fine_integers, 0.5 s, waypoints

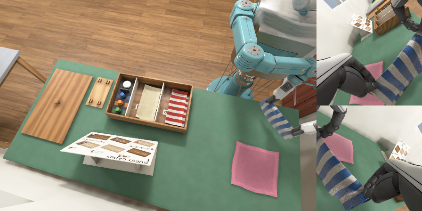R 375 76 194, 2 -1 -100, 86 -51 3, 0, tips 13 42 123, 16 56 124, 4 58 125. L 493 215 194, 2 -2 -100, -64 77 -3, 0, tips 16 -42 123, 18 -58 125, 4 -54 124. Base. Camera 940 -284 1063, -32 -19 -93, -41 91 -4
37517,7572,19424,27060,15486,230,0,1290,4186,12288,1643,5582,12431,408,5758,12499,49333,21547,19427,-10599,29494,-441,0,1555,-4181,12291,1811,-5841,12543,431,-5398,12368,0,0,0

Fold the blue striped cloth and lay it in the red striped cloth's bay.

37535,7495,19445,27070,15488,221,0,1904,6708,11090,1963,3916,11719,440,4842,12068,49373,21505,19446,-10600,29488,-420,0,1895,-6675,11089,1984,-3768,11661,441,-4816,12046,4718,-4193,-2692
